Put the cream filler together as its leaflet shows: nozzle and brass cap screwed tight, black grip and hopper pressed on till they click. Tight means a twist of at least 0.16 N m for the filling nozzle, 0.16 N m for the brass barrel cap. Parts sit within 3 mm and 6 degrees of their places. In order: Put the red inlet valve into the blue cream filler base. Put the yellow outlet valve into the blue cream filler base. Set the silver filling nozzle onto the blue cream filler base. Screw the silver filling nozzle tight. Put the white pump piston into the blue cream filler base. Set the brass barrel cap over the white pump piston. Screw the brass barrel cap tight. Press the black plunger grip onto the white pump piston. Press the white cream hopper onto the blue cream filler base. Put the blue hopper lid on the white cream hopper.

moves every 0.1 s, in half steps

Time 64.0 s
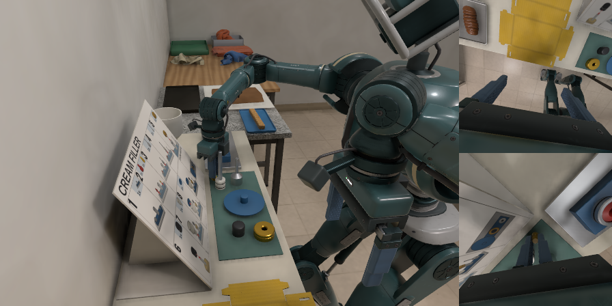C531 R490637451500600500548500588011e525573516 L542586329500600500489500599110e598563290

hold
hold
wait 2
R500480500
R499458502
R500430509
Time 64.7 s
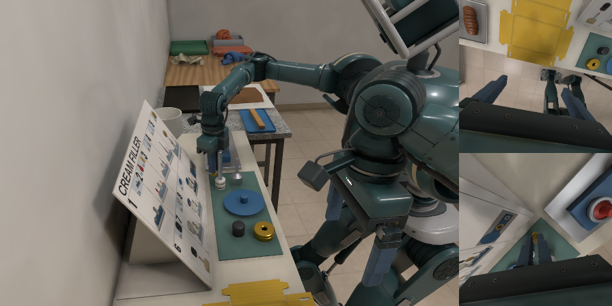C531 R490633451500600500548500588011e525571517 L542586329500600500489500599110e598563290

R502414522
R502408542
R501414563
R500430585
R501450599e547480559
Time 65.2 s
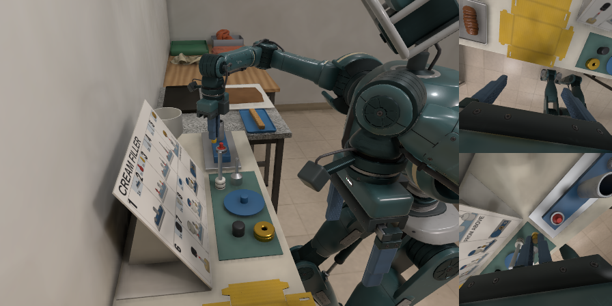C531 R490611465500600500548501588011e532563526 L542586329500600500489500599110e598563290

R502470607
R502482611
R501492613
R501498613
R501500616
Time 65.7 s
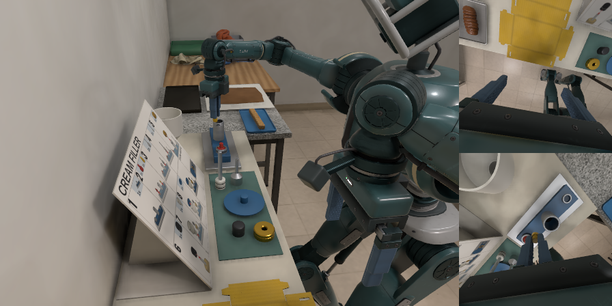C531 R490606496500600499548501588011e546564541 L542586329500600500489500599110e598563290

R501502616503500499500
R502506607
R502518595
R502546570
R501568544
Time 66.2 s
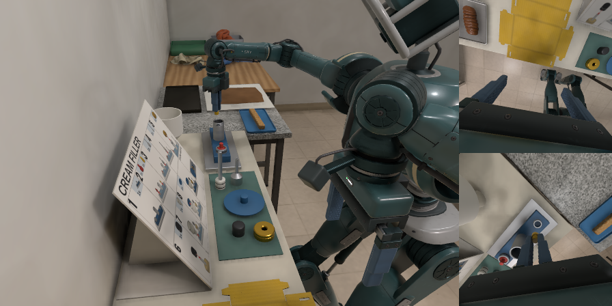C531 R491611519500600500548500588011e558568549 L542586329500600500489500599110e598563290

R500566521
R501548507e505506503
R500524500e502500501
Re500498500
R500502500
hold
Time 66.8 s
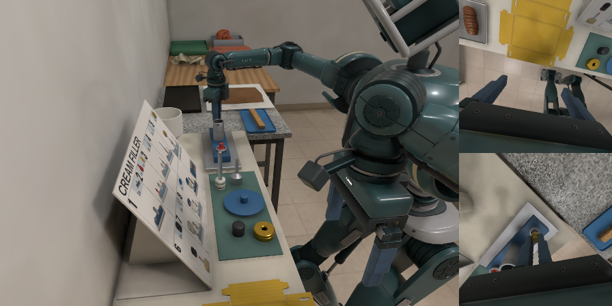C531 R491622522500600500548500588011e560570550 L542586329500600500489500599110e598562290

hold
hold
R499510497
R500520496
R500524496
R498520499
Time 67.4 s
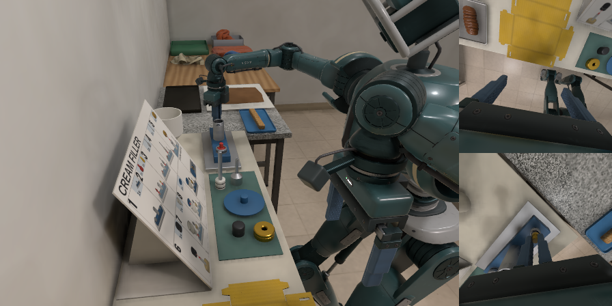C531 R491625521500600500548500588011e559570550 L542586329500600500489500599110e598562290

R500518500
R500518500
hold
R500504500
hold
hold
